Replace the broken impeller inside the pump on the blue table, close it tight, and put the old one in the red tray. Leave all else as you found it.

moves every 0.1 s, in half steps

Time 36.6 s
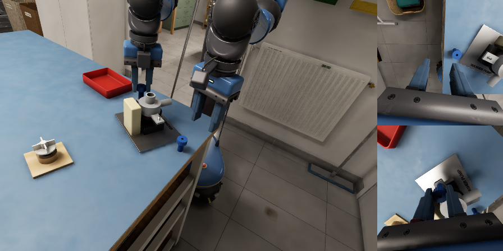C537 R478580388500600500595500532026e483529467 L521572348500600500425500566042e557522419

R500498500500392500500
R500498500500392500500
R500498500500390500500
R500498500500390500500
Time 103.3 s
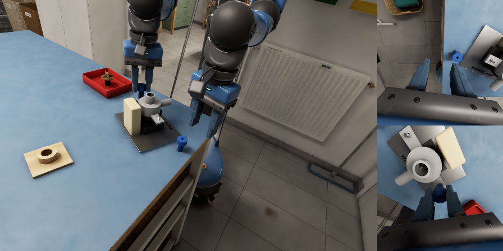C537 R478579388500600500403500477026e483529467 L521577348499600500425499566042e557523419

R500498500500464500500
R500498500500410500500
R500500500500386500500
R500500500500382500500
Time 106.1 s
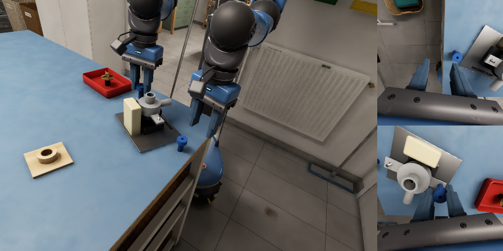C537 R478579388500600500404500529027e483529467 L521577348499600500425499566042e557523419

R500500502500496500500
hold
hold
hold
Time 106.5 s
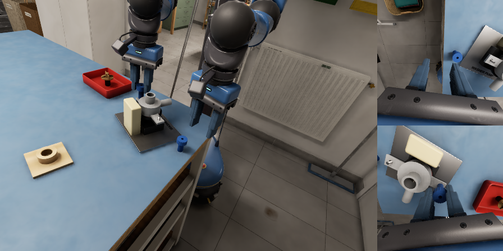C537 R478579388500600500404500528026e483529467 L521577348499600500425499566042e557523419

R500500502500550500500
R500500502500600500500
R500500502500616500500
R500500502498616500500
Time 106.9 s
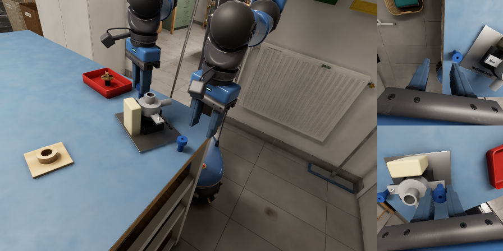C537 R478579388500600500444500583026e483529467 L521577348499600500425499566042e557523419

R502500502498616500500
R502500500500616500500
R502500500500616500500
R502500500500618500500
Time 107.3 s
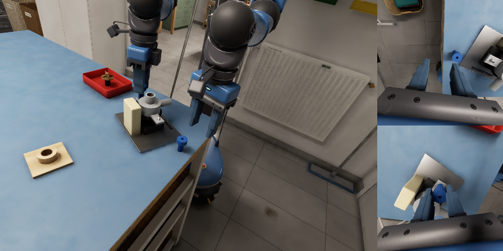C537 R478579388500600500529500596026e483529467 L520577348499600500425499566042e557523419

R502500500500618500500
R502500500500616500500
R500500500500616500500
R500500500500616500500
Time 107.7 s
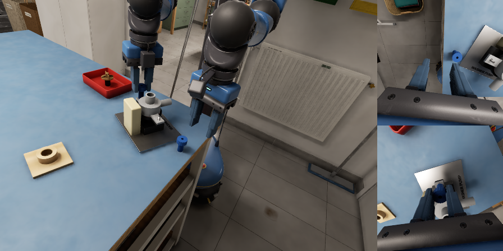C537 R478579388500600500592500538026e483529467 L521577348499600500425499566042e557523419

R500500500500616500500
R500500500500618500500
R500500498500618500500
R500500498500616500500
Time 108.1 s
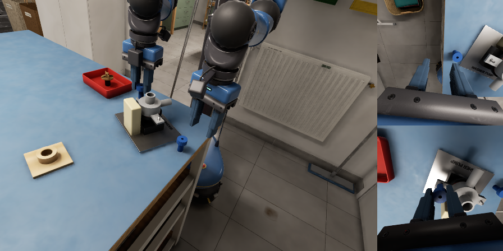C537 R478579388500600500588500452026e483529467 L521577348499600500425499566042e557523419

R500500498500616500500
R500500500500618500500
R500500500500618500500
R500500500500616500500
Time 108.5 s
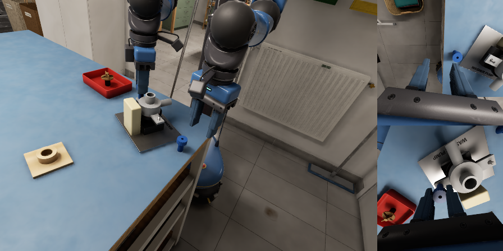C537 R478579388500600500518500402026e483529467 L521577348499600500425499566042e557523419

R500500500500616500500
R498500500500616500500
R498500500500616500500
R498500500500618500500
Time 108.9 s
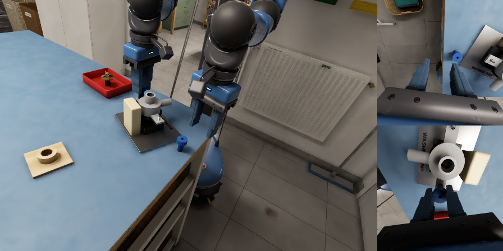C537 R478579388500600500436500423026e483529467 L521577348499600500425499566042e557523419

R500500500500618500500
R500500502500610500510
R500500502500574500500
hold
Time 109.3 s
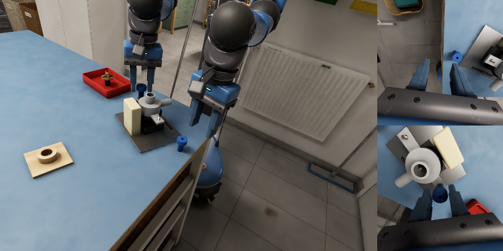C537 R478579388500600500402500479036e483529467 L521577348499600500425499566042e557523419

R500500500500464500500
R500498500500410500500
R500498500500386500500
R500500500500382500500
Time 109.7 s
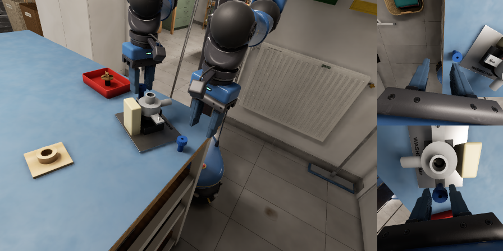C537 R478579388500600500436500423036e483529467 L521577348499600500425499566042e557523419

R500500500500382500500
R500500500500382500500
R500498502500382500500
R500498502500382500500
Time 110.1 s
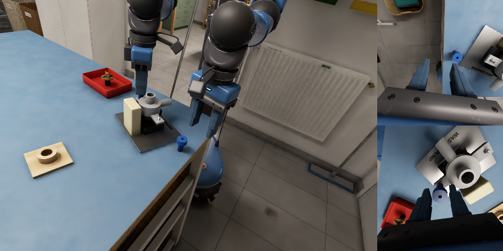C537 R478579388500600500520500402036e483529467 L521577348499600500425499566042e557523419

R500500500500382500500
R500500500500382500500
R500500500500382500500
R500500500500382500500
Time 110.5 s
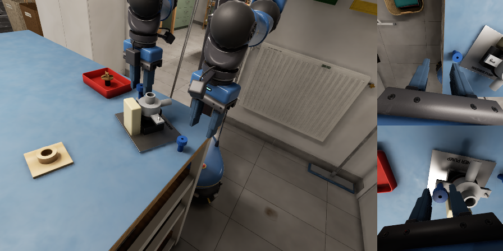C537 R478580388500600500589500454036e483529467 L521577348499600500425499566042e557523419

R500500500500382500500
R500498500500382502500
R500498502500384502500
R502498502500382500500
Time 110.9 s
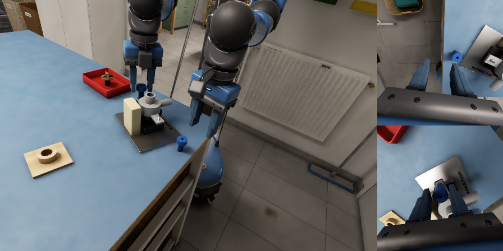C537 R478579388500600500591500541036e483529467 L521577348499600500425499566042e557523419

R500500500500382500500
R500500500500382500500
R500500500500382500500
R500500500500382500500
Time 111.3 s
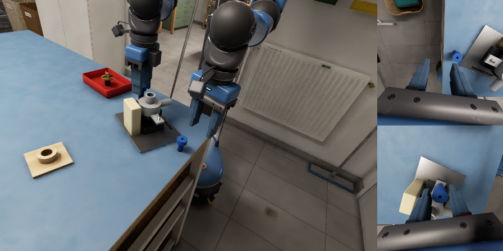C537 R478579388500600500525500597036e483529467 L521577348499600500425499566042e557523419

R500498500500382500500
R500498502500382500500
R500500502500382500500
R500500500500382500482
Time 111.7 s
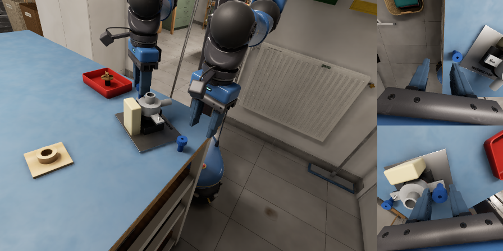C537 R478580388500600500440500580036e483529467 L521577348499600500425499566042e557523419

R500498500500382500500
R500498500500390500500
R500500500500432500500
R500500500498476500500
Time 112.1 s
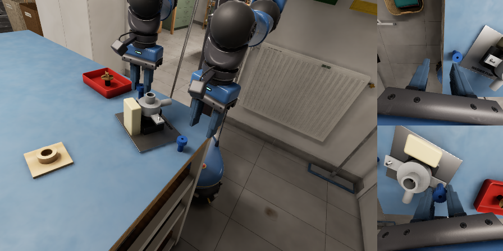C537 R478579388500600500404500528027e483529467 L521577348499600500425499566042e557523419

hold
hold
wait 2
R500500500500550500500
R500500500500600500500
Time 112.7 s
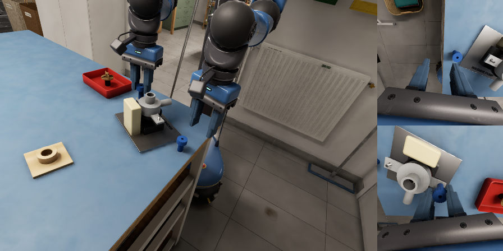C537 R478579388500600500409500542027e483529467 L521577348499600500425499566042e557523419

R500500500500614500500
R500500500500616500500
R500500500500616500500
R500500500500616500500
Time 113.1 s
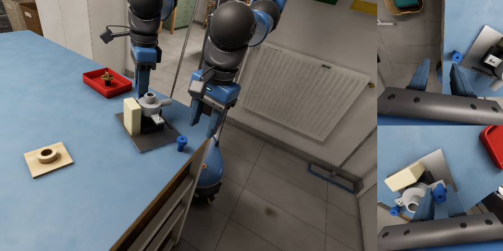C537 R478579388500600500474500597027e483529467 L521577348499600500425499566042e557523419

R500500500500616500500
R500500500500618500500
R500500500500618500500
R500500500500616500500
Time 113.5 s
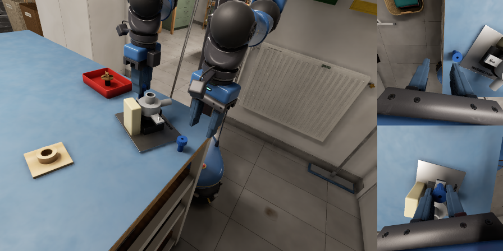C537 R478579388500600500559500581027e483529467 L521577348499600500425499566042e557523419

R500500500500616500500
R500500500500618500500
R500500500500618500500
R500500500500616500500
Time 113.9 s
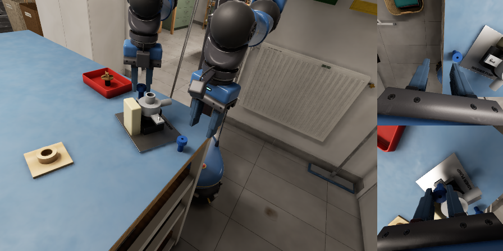C537 R478579388500600500600500505027e483529467 L521577348499600500425499566042e557523419

R500500500500616500500
R500500500500616500500
R500500500500616500500
R500500500500618500500
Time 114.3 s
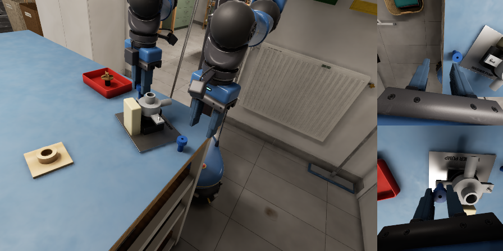C537 R478579388500600500568500426027e483529467 L521577348499600500425499566042e557523419

R500500500500618500500
R500500500500616500500
R500500500500616500500
R500500500500616500500
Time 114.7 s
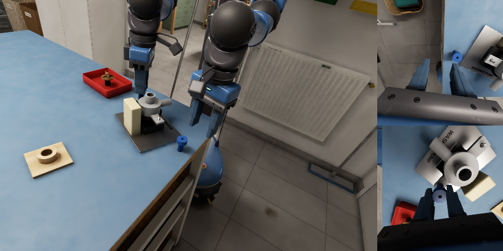C537 R478579388500600500485500401027e483529467 L521577348499600500425499566042e557523419

R500500500500616502500
R500500500500616502500
R500500500500616500500
R500500500500610500510
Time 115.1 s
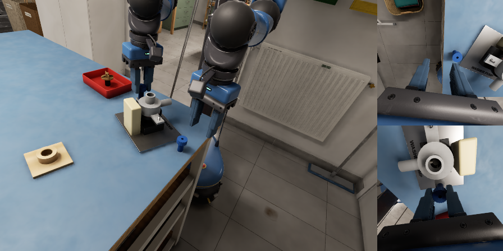C537 R478579388500600500414500448027e483529467 L521577348499600500425499566042e557523419

R500500500500576500500
hold
R500500500500468500500
R500500500500416500500
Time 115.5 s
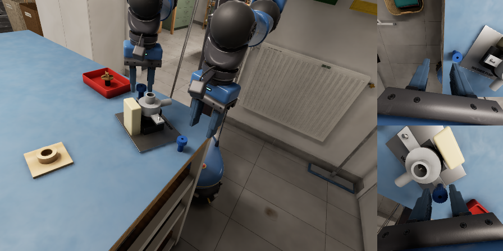C537 R478580388500600500405500469037e483529467 L521577348499600500425499566042e557523419

R500500502500396500500
R500498502500392500500
R500498500500390500500
R500500500500390500500
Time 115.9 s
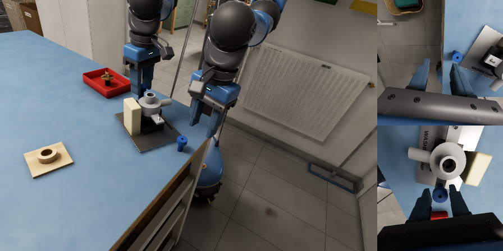C537 R478579388500600500457500410037e483529467 L521577348499600500425499566042e557523419

R500500500500392500500
R500500500500392500500
R500498500500392500500
R500498502500390500500
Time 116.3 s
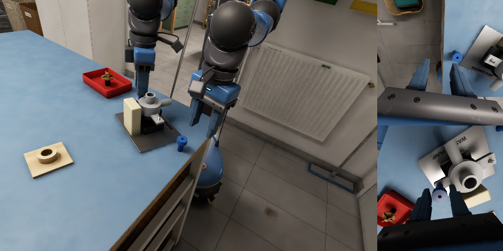C537 R478580388500600500537500407037e483529467 L521577348499600500425499566042e557523419

R500500502500390500500
R500500500500392500500
R500500500500392500500
R500500500500390500500
